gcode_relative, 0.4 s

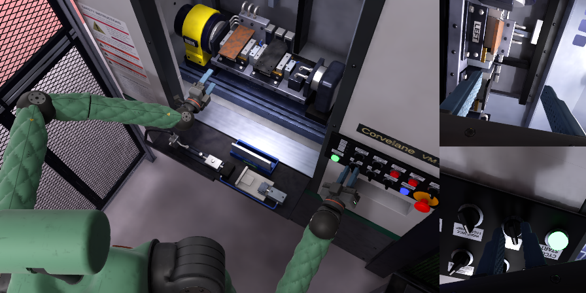R 414 -717 277, 84 -55 0, 48 72 -50, 22. L 864 -260 235, 85 -53 0, 0 0 100, 77. Base. Camera -94 -385 1468, 47 7 -88, -3 -100 -9

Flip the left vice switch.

T1 G91 G1 X0.0 Y0.0 Z0.0 A0.0 B0.0 C0.0 S0.6
